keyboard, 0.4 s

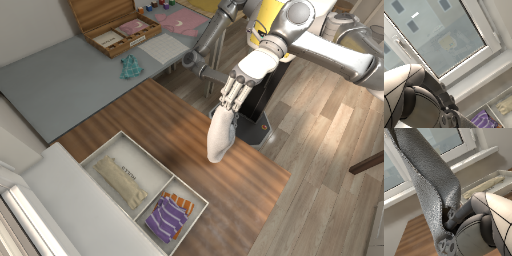R 197 625 414, 30 47 -83, -93 -5 -36, 0, tips 18 46 133, 26 59 136, 6 60 135, -11 54 131. L 118 371 334, -24 94 -24, 60 34 72, 0, tips 17 -43 134, 25 -58 135, 6 -58 135, -11 -53 132. Base. Camera 774, 5 83 56, 100 -6 0

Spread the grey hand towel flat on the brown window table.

R> a9 r8 w27 i4 q1 j3 L> a21 f15 s2 i1 q4
